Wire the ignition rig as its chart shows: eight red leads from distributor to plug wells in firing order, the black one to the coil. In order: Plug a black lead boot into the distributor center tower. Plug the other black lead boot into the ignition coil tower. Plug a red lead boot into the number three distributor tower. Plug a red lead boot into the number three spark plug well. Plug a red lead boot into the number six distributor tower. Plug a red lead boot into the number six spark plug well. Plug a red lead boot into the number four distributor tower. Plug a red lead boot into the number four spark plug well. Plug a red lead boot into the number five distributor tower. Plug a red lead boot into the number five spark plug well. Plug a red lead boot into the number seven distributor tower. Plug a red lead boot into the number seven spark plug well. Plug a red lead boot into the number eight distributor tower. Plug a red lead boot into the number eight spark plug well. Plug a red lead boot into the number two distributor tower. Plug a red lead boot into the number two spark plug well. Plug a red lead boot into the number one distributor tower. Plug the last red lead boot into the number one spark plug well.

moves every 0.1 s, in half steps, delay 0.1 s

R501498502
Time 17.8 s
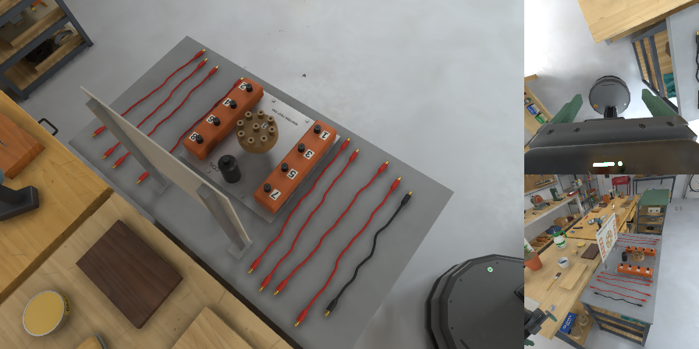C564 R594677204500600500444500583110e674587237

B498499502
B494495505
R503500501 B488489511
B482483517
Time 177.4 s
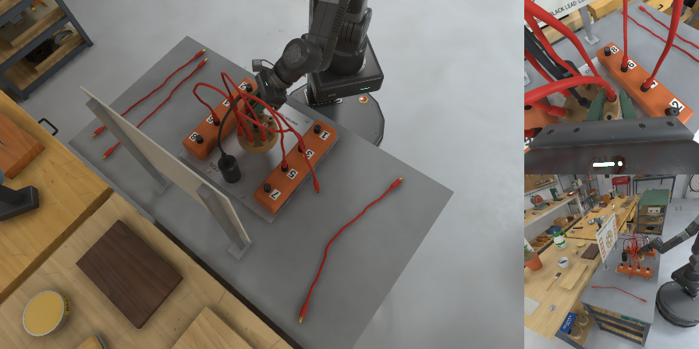C564 R469715402432571481473500596028e545615472

R509494503
R518486505
R534478508503496501500
R551474507507488500508
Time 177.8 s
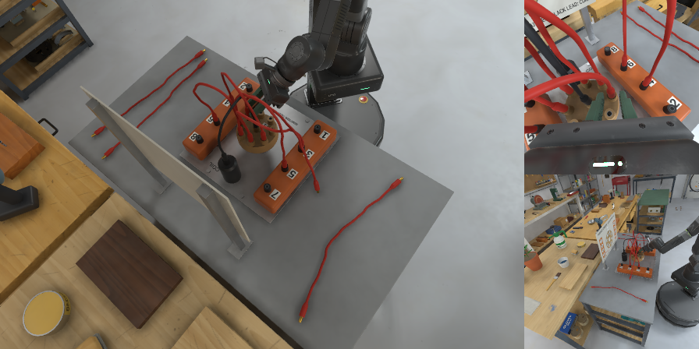C564 R473712402432571481472499596028e547614475

R565476504517478500500
R575482497526468499500
R580492486533458499500
R582500478540452499500
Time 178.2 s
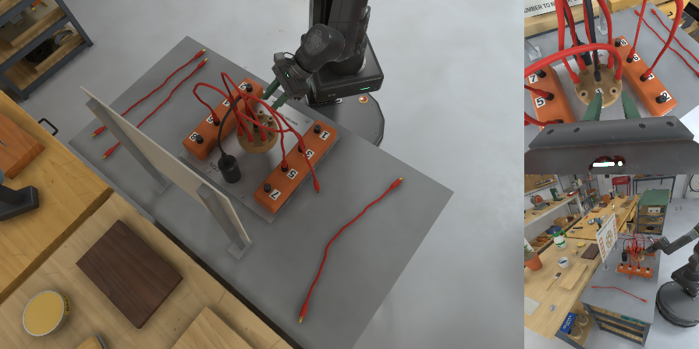C564 R489709402437574478451483586036e552613484

R582510471545452498500
R581518467545452498500
R580522460545452498500
R574524457545452498500
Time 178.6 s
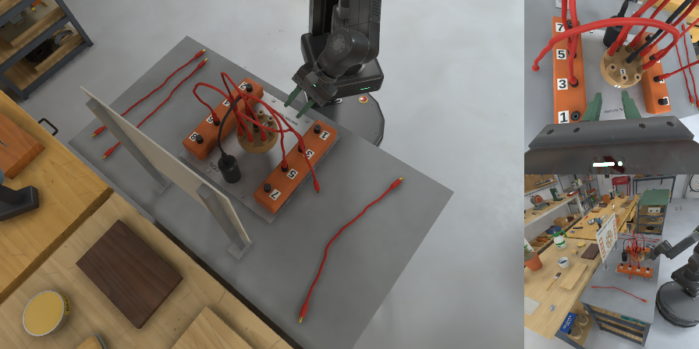C564 R504711396443580482428462558036e553613481

R571528452545454498500
R564528449545454498500
R555530443545452498500
R548530439542452498500
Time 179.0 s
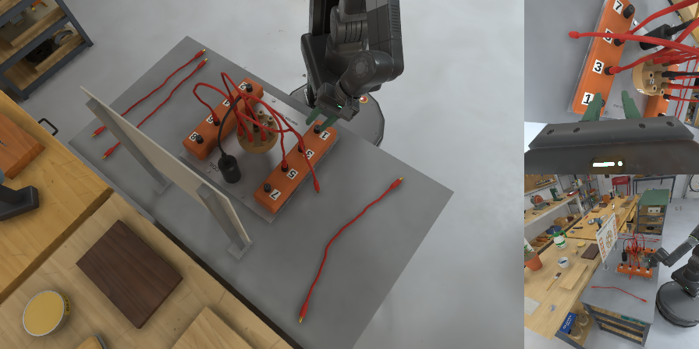C564 R520718384449586492414450509036e556616463

R539532433542452498500
R529532429542452498500
R523534427542452498500
R520534426542452498500
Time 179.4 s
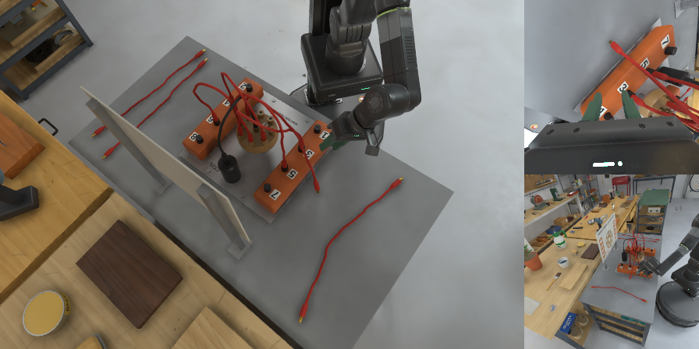C564 R527725368451587502419455463036e560624443

R514534425541452496500
R510534426541452496500
R503534430538454496500
R502530438534458496500
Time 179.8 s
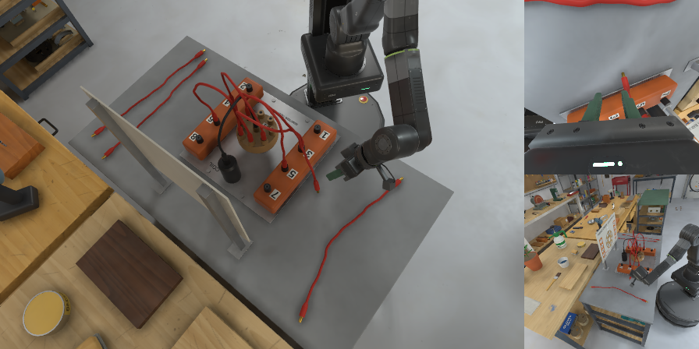C564 R529733352451586512438475426036e562636424

R500522454523468499500
R500514471514480500500
R499506488507490500500
hold
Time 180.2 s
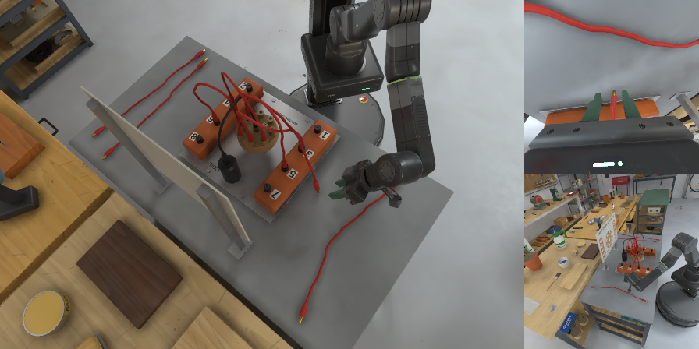C564 R529736345449585515451487414036e563643416

hold
hold
R501498502
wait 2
R497498502498500501500
R485504510494502509500
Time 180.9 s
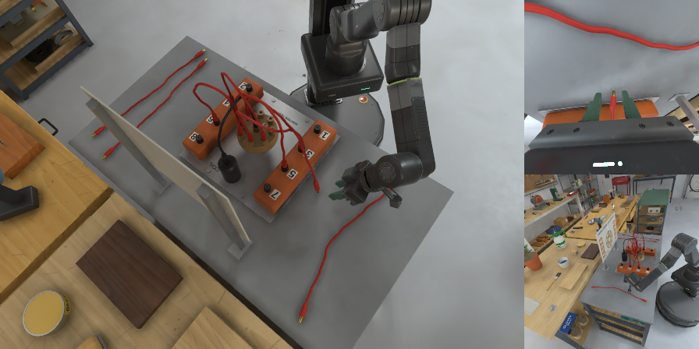C564 R529736345449585515452486414036e563643416

R471510517492502517500
R456514525490504521500
R450516527489504522500
R458512524
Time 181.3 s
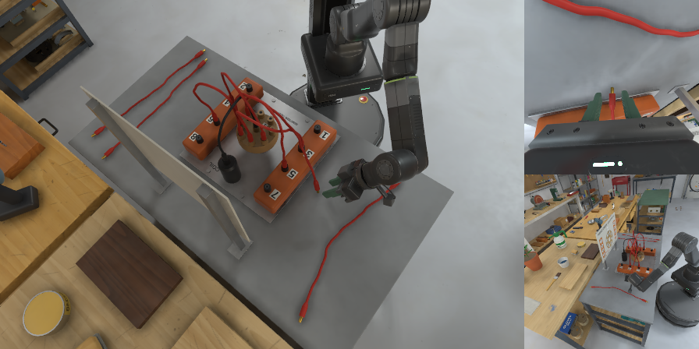C564 R524738348441580512452477415036e562642417

R472508516498500504500
R484502508
hold
hold
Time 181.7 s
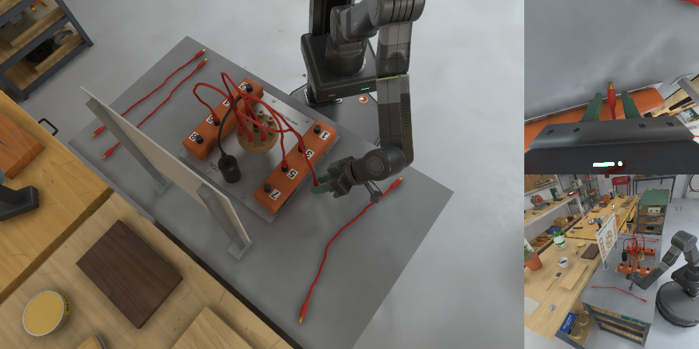C564 R517740351436577510453471417036e560641418

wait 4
R501498502498500501464
hold
R501498502500500500500
hold
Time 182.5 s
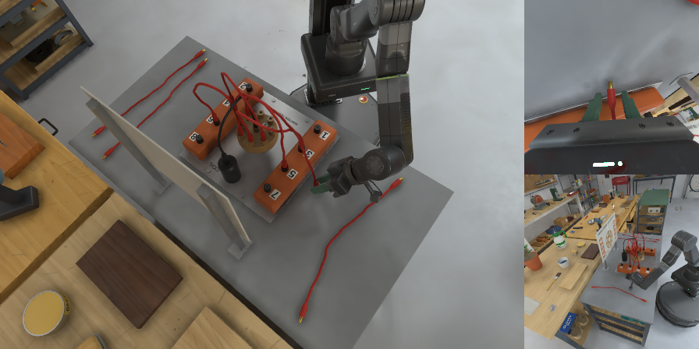C564 R517740351436576509453471417036e560641418

hold
hold
R499496503
R499488503
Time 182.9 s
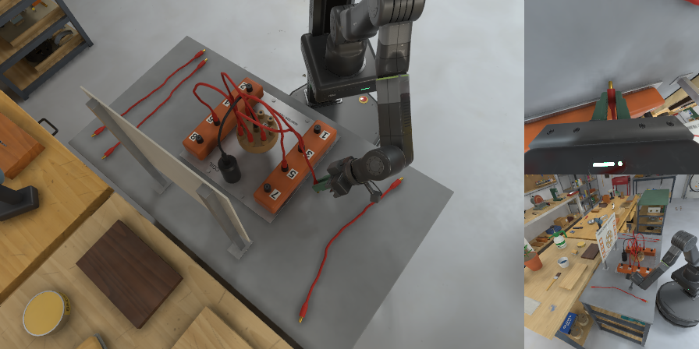C564 R517740351436576509453471417014e560641418

R499476503
R501464502
R501468502
hold
